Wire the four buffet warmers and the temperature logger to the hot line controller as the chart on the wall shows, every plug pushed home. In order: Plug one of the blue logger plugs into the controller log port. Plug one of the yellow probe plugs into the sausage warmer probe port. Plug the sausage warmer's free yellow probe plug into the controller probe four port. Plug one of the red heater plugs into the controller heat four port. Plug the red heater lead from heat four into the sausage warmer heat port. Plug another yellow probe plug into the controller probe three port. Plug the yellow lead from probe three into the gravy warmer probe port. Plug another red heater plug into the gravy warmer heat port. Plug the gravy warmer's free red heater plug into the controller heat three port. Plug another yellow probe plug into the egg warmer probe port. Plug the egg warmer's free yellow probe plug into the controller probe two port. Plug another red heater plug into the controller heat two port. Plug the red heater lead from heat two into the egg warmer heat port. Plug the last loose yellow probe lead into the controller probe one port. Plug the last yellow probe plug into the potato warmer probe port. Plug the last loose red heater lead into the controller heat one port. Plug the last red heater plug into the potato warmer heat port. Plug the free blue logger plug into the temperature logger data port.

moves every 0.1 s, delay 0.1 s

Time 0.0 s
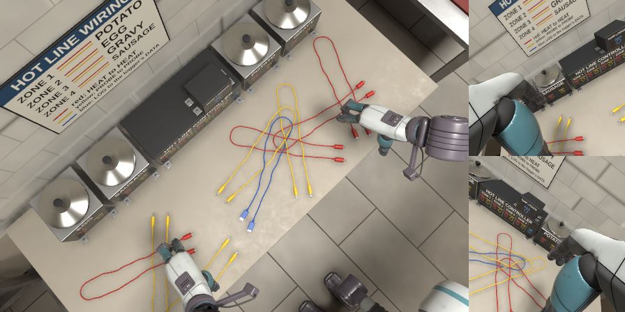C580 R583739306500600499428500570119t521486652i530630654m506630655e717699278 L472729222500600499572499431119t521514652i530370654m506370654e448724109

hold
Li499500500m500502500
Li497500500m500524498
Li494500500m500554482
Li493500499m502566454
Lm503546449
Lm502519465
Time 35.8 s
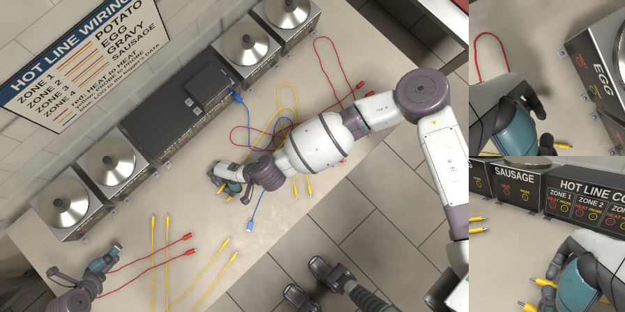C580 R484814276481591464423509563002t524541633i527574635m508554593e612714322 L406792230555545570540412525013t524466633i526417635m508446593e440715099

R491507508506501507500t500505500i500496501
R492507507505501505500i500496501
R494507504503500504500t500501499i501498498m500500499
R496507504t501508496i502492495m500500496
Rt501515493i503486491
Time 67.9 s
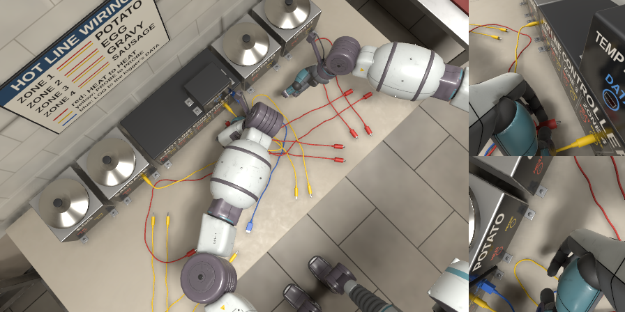C580 R537792350426545451529588537012t524535633i526581635m509554593e670718314 L494803329500588547569466564000t524455633i527427635m509444578e481733214

hold
Lt504486494i502512494
Lt504491496i502508496m500500499
Lt503492497i501507497
L499501503500499501500
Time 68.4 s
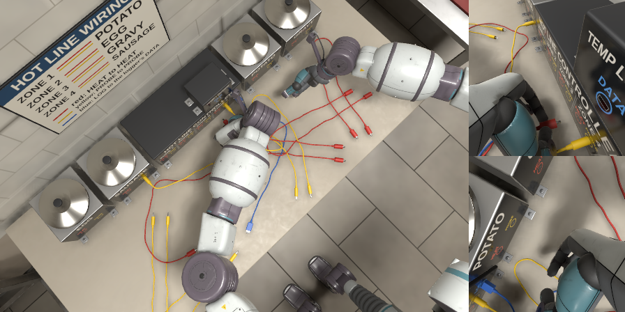C580 R537792350426545451529588537012t524535633i526581635m509554593e670718314 L492804330500588547569466563000t526455633i527426635m509444578e482733214

L498502506501497502500m500500501
L496502510503496502500
L493501512503496502500
L491501513502497502500
L491500511
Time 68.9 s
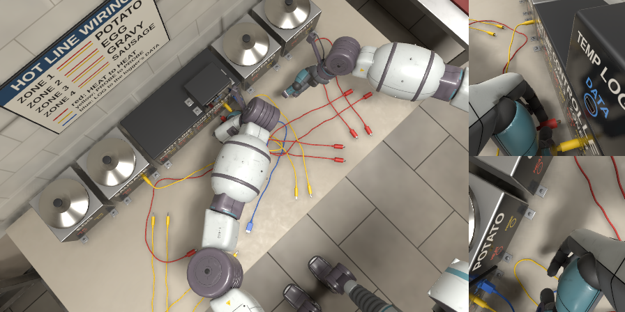C580 R537792350426545451529588537012t524535633i526581635m509554593e670718314 L490804334495587550567466566000t526456633i527426636m509444578e485733217

L493500508
L496499505500499500500
L497499504t502491496i502508496
L496500503500498500500t502493496i501508496
L496501503t502491495i502509495
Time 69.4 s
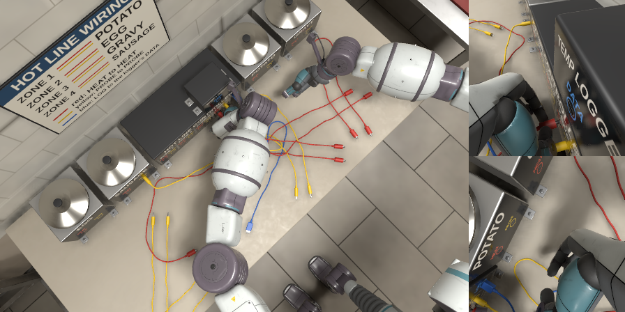C580 R537792350426545451529588538012t524535633i526581635m509554593e670718314 L488804337494587550566466567000t526455633i527426636m509444578e488731220

L495501504500498500500t502489495i502511495
L495500504500498500500t503487494i502513494
L495500504t504485493i503514493
L494500505500499500500t504484492i503516492
L493501505500499500500t504483491i503516491
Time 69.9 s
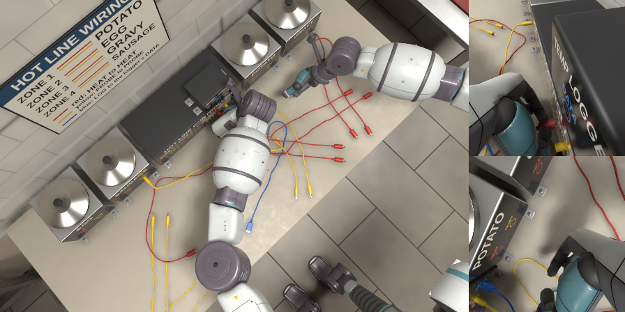C580 R537792350426545451529588538012t524535633i526581635m509554593e670718314 L487804338492586550564466569000t524455632i527426635m509444578e490731221

L493501505t505483491i503517491
L495501504
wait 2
Li503516492
Lt503492497i502508497
L496501503t500501500i500501500
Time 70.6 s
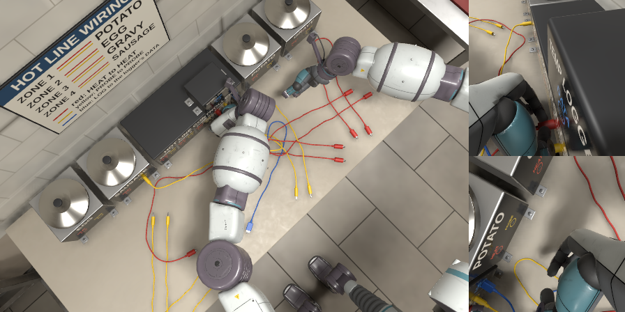C580 R537792350426545451529588538012t524535633i526581635m509554593e670718314 L486804339492586550564466569000t524454632i527426635m509444578e491731222

Li500499500
Lt500501500
Lt501501500i500499500
Lt501502500i500499500
Lt500506501i499495500m500500501
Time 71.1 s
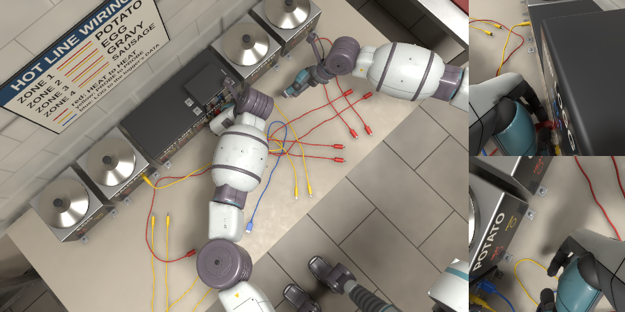C580 R537792350426545451529588537012t524535633i526581635m509554593e670718314 L485804340492586550564466569002t524457632i527424635m509444578e491730222

Lt500511501i498491500m500501507
Lt500508501i499493500m500502509
Li500498500m500502509
Lm500500507
Lm500500505
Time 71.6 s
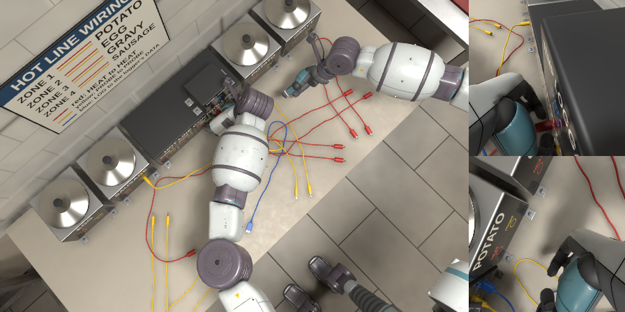C580 R537792350426545451529588537012t524535633i526581635m509554593e670718314 L485804340492586550564466569014t524466633i526417635m509446589e491730222

L501500500
L502500499
L503500498
L503499498
R495499495 L504495496
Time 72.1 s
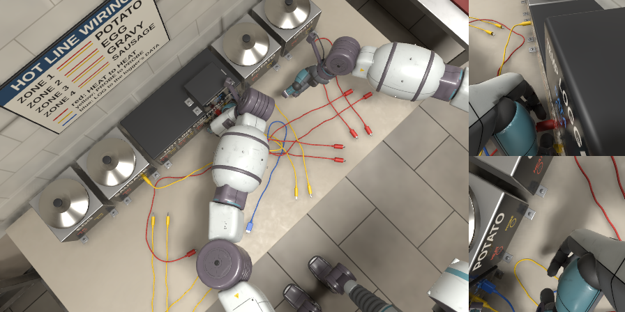C580 R537792350426545451529588537012t524535633i526581635m509554593e670718314 L486804339492586550563466569014t524466633i526417635m509446592e491731222

R486497487 L505490492
R472495474 L502485483500502501500e478492487
R458493461 L499484473499507501500e465485478
R449493453 L491486459498515502500e450484463
R446494450 L484490446496523503500
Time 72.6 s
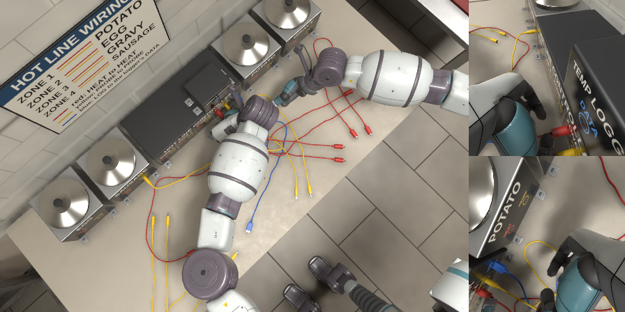C580 R524790339425545451528588537012t524535633i526581635m509554593e666720315 L487798331493586550568468565014t524466633i526417635m509446592e482728217

R446496449 L479495436496528504500
R445497450499500501500 L478497433496531505500
R446499450e455515504 L479500431496532505500
R446500450e452514503 L478501432497533506500
R447500451e450514501 L479502433498532506500
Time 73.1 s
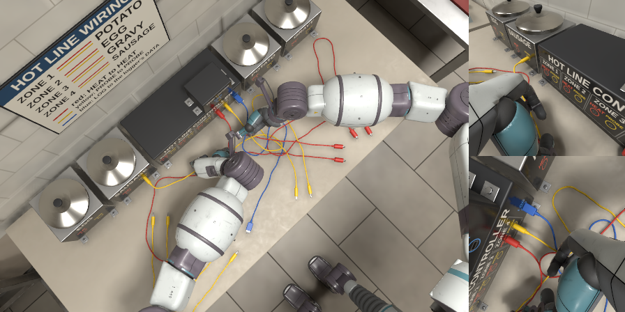C580 R496788313425544450528589537012t524535633i526581635m509554593e646728318 L478796299509589544594478525014t524466633i526417635m509446592e453720185

R449503452e450516498 L480503435499531505500
R450504454e449515495 L480504435500530505500e475491411
R450506454 L479504434501531505500
R455508457 L479506432501532506500
R465507467 L478505432502533506500
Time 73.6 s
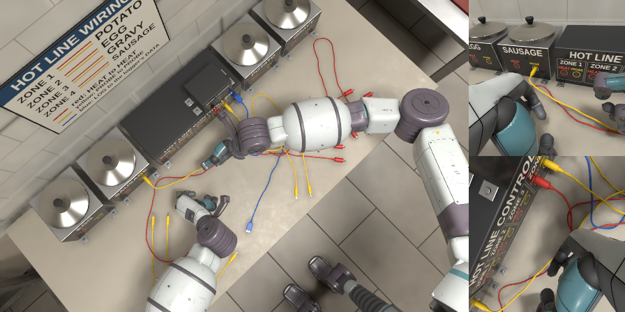C580 R468790287426544450528589537012t524535633i526581635m509554593e615737315 L467798262521591534594490467014t524466633i526417635m509446592e436711134

R479504481 L479507431503533505500e502478405
R491501492 L479508431504532504500e509477410
L481508435504531504500e513477422
L482509442504528503500e514477439
L483509450504524502500e511474457
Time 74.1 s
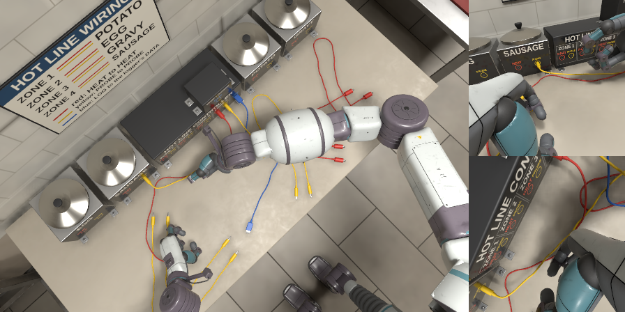C580 R463791282425544450528589537012t524535633i526581635m509554593e609739314 L458802229529592526564501423014t524466633i526417635m509446592e440701093

L486508460504519501500e508476473
L490507471502514500500e504480486
L494503485501508500500e501486496
L497502494e500494500
hold
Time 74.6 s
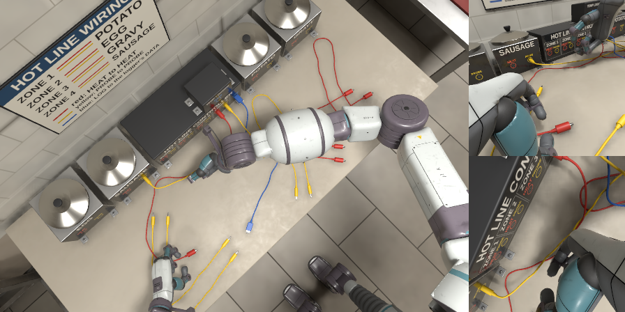C580 R462792282425544450528589537012t524535633i526581635m509554593e609739314 L453805216533591523547505412014t524466633i526417635m509446592e442694085

L499500500
hold
hold
L503503504
L506507508
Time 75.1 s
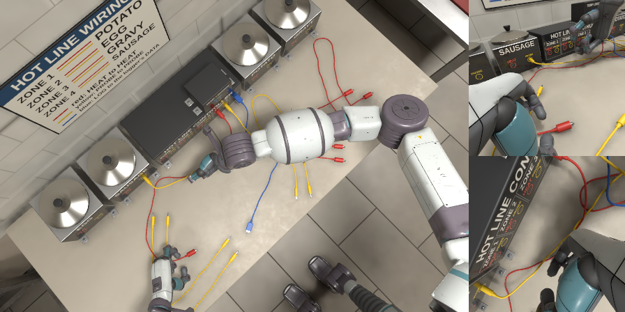C580 R462791282425544450528589537012t524535633i526581635m509554593e609739314 L453805216533591523547505412014t524466633i526417635m509446592e442693085

L511513512500499499500e500526503
L513517514t500499500i500502500
L511519511501499500500t500495500i500505500
L505516508
L502513502i500505500
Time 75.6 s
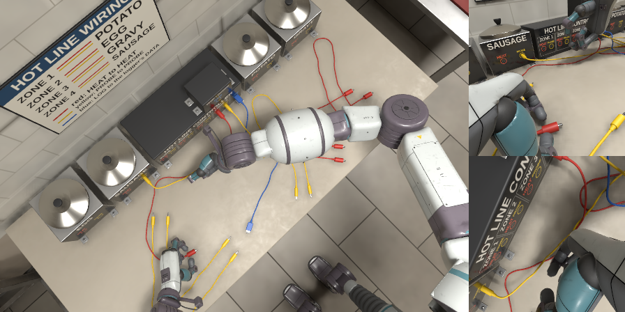C580 R462791282425544450528589537012t524535633i526581635m509554593e609739314 L459813222534591523547505412008t524463634i526421635m509446592e442705089

L500508501i500503500
hold
Lt499500501
Lt499499502
Lt500500501i501503499
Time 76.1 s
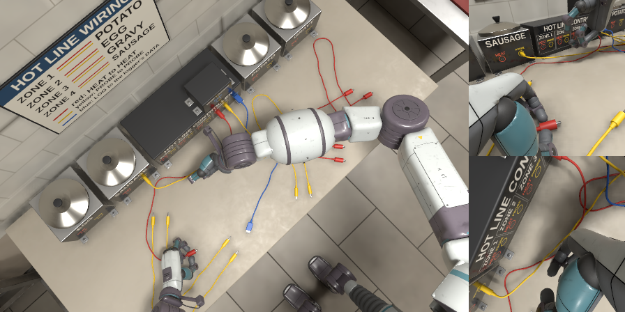C580 R463791282425544450528589537012t524535633i526581635m509554593e609739314 L459814222534591524548505412004t525460631i526424635m509446592e442706089

Lt500496499i501507497m500500497
Lt500491497i502513494m500501496
Lt501485494i503516491m500500496
Li503514493m500500496
Lt501484494i503515493m500500496
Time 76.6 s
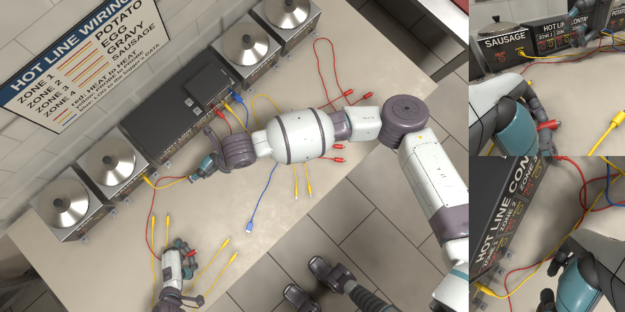C580 R463791282425544450528589537012t524535633i526581635m509554593e609739314 L459814222534591524548505412000t526458631i527429633m509446588e442707089

Lm500500496
Lm500500496
L500504500i501515492m500500496
L500502500
L500497500t501484493m500499497
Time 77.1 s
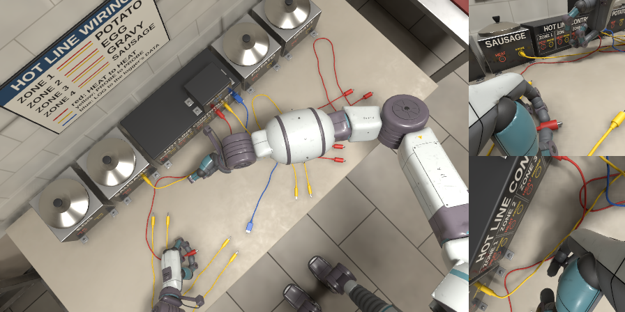C580 R463791282425544450528589537012t524535633i526581635m509554593e609739314 L459814222534591524548505412000t526458632i531429635m509446581e442706089

L500491500
L498479502500496499500i498514492m500499498
L494468505498491499500t502488494i498510495m500499498
L491458509497485498500t502492496i499506497m500499498
L486451514496479498500t502490495i502508496m500499499
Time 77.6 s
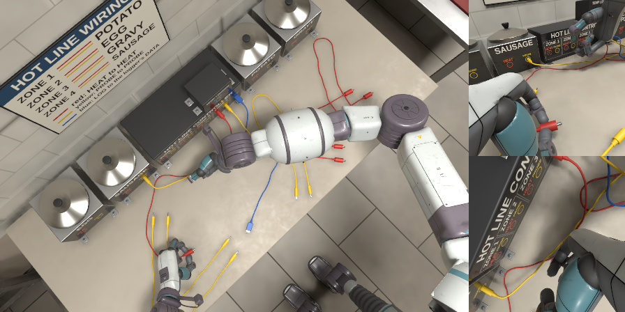C580 R462791282425544450528589537012t524535633i526581635m509554593e609739314 L456802224532591525557503418001t525458632i527429635m509444578e442703086

L483453517495474497500t502488494i502510495
L481459519495472496500t502486493i502512494m500500501
L481469519495471496500t502484493i502513493
L481476520495471496500t502483492i502515492e489495531
L481483520496471495500e489496536
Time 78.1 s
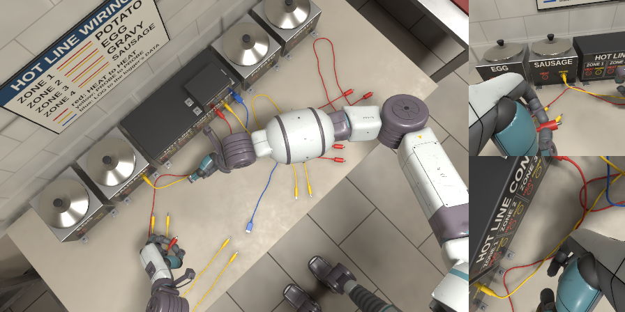C580 R463791282425544450528589537012t524535633i526581635m509554593e609739314 L448784232526591531586493450001t525458632i527429635m509444578e441701090

L481487520496471495500t502482491i503517492e489497539
L481494519496471494500
L481498520497471494500
L480503520498471494500
L481508520498471494500t503481489i499517489
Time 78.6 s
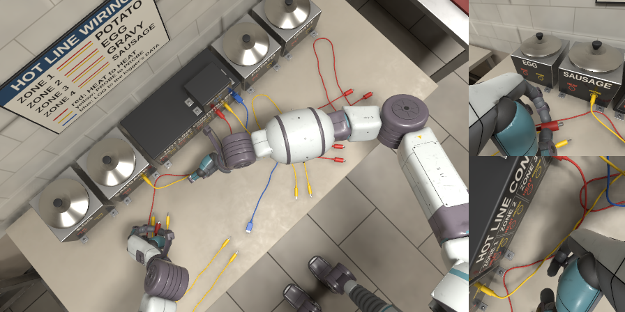C580 R462791282425544450528589537012t524535633i526581635m509554593e609739314 L437779242518591538598481499001t525458633i532430636m509444578e436701108

L481515520499471494500
L481522520500471494500e499512542
L481531520501472494500i502516491
L481540520501472495500
L481543519501475496500
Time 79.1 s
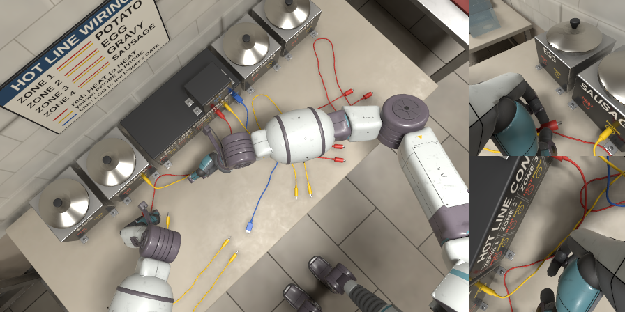C580 R462791282425544450528589537012t524535633i526581635m509554593e609739314 L427789253508589545584470545000t525458633i527430636m509444578e435707128

L481538520501481497500
L483525518501488498500
L488514514
L492505508
hold
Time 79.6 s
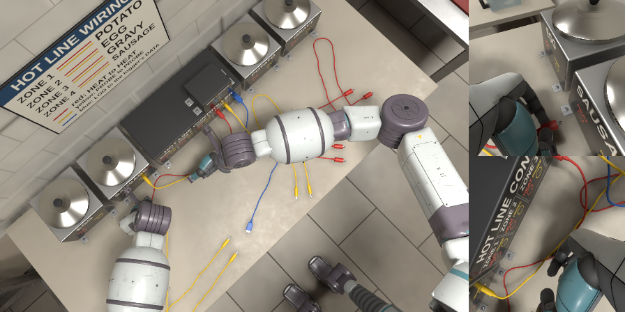C580 R462791282425544450528589537012t524535633i526581635m509554593e609739314 L419803261501588547569465564000t525458633i527430636m509444578e438717143

Lt503484492i503512493
Lt502488495i501509496m500500499
Lt502491496i501507497
hold
Li501507496
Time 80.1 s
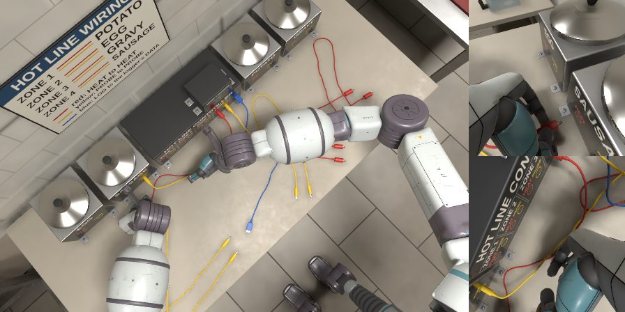C580 R462791282425544450528589537012t524535633i526581635m509554593e609739314 L419803262501588547569466564001t526458633i527429637m509444577e438717144

L499500501500499500500
L496501504498498498500
L494501508496498497500
L491501512496498496500
L491501512497498497500
